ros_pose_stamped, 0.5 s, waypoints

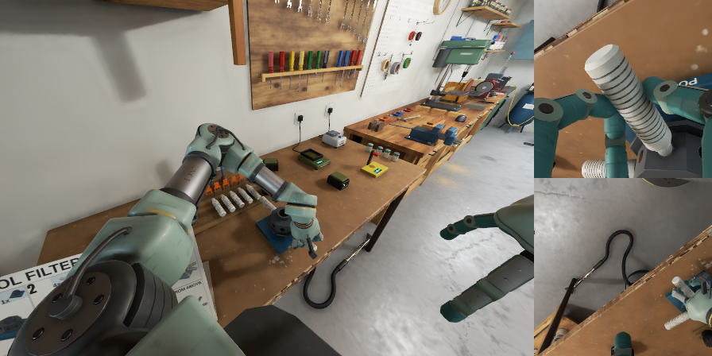R 365 -116 374, 0 0 -100, 0 100 0, 142, tips 0 -82 147, 71 41 147, -71 41 147. L 491 179 69, 31 -5 -95, -91 27 -31, 17, tips 0 25 146, 5 -11 139, -5 -11 140. Base. Head 38 36. Camera 96 54 631, 64 50 -59, 61 -79 0
right_pose: {position: {x: 0.3654, y: -0.1161, z: 0.3741}, orientation: {x: -0.001, y: -1.000, z: 0.000, w: 0.002}}
right_gripper: {position: 0.1421}
right_thumb: {thumb_x: 0.0000, thumb_y: -0.0818, thumb_z: 0.1467}
right_index: {index_x: 0.0707, index_y: 0.0408, index_z: 0.1467}
right_middle: {middle_x: -0.0707, middle_y: 0.0408, middle_z: 0.1467}
left_pose: {position: {x: 0.4907, y: 0.1793, z: 0.0688}, orientation: {x: -0.593, y: 0.789, z: -0.115, w: 0.109}}
left_gripper: {position: 0.0172}
left_thumb: {thumb_x: 0.0000, thumb_y: 0.0253, thumb_z: 0.1455}
left_index: {index_x: 0.0049, index_y: -0.0112, index_z: 0.1394}
left_middle: {middle_x: -0.0051, middle_y: -0.0111, middle_z: 0.1399}
base: {forward: 0.0000, left: 0.0000, turn_left: 0.000}
head: {pan: 0.661, tilt: 0.630}

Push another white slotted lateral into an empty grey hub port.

right_pose: {position: {x: 0.3655, y: -0.1163, z: 0.3740}, orientation: {x: -0.001, y: -1.000, z: -0.001, w: 0.001}}
left_pose: {position: {x: 0.4949, y: 0.1937, z: 0.0688}, orientation: {x: -0.597, y: 0.787, z: -0.115, w: 0.106}}
left_gripper: {position: 0.0170}
left_thumb: {thumb_x: 0.0000, thumb_y: -0.0100, thumb_z: 0.1248}
left_index: {index_x: -0.0171, index_y: 0.0098, index_z: 0.1173}
left_middle: {middle_x: 0.0179, middle_y: 0.0098, middle_z: 0.1168}
base: {forward: 0.0001, left: 0.0000, turn_left: 0.000}
